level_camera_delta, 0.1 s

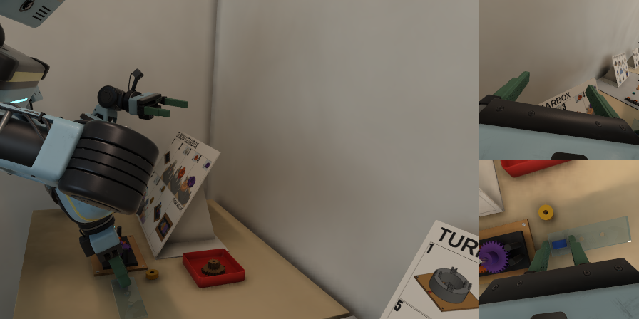R -216 406 755, 35 93 15, 41 -1 -91, 38. L -184 79 1152, 96 6 -28, -28 18 -94, 110. Base. Camera 428, 1 19 98, 100 -7 0

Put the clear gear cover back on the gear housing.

R500500500500500500481 L500500500 B500500500
